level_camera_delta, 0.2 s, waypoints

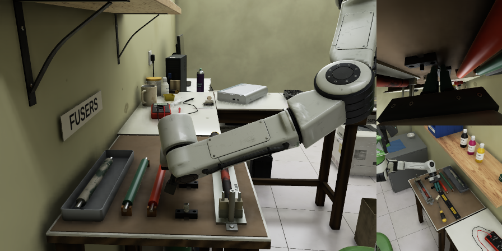R -15 379 775, 3 72 69, -100 0 4, 10. Base. Camera 398, 0 31 95, 100 0 0

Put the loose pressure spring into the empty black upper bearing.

R500494500500501500490 B500500500
